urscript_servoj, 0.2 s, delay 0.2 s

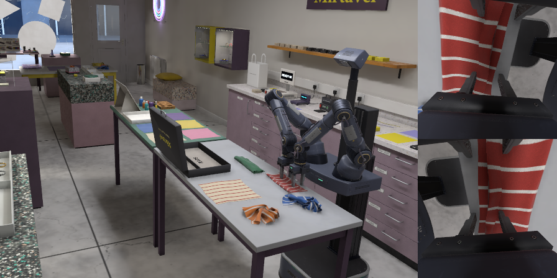R joints 4 45 38 123 -63 51 -9, 339 -61 864, 0 0 -100, 100 0 0, 50. L joints -13 39 15 122 -47 39 -22, 349 64 865, 0 0 -100, -100 -1 0, 50. Torso joints 518. Base. Camera 1736 1720 1774, -42 -86 -30, -90 43 4
servoj([0.0768, 0.7938, 0.6545, 2.1491, -1.1048, 0.8820, -0.1486]) # right
rq_move(138) # right
servoj([-0.2238, 0.6884, 0.2618, 2.1224, -0.8238, 0.6816, -0.3897]) # left
rq_move(140) # left
set_torso([0.518])
set_base([0.000, 0.000, 0.0000])

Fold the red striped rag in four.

servoj([0.0555, 0.7740, 0.6536, 2.2105, -1.1141, 0.8563, -0.0883]) # right
servoj([-0.2564, 0.6644, 0.2538, 2.1907, -0.8390, 0.6480, -0.3304]) # left
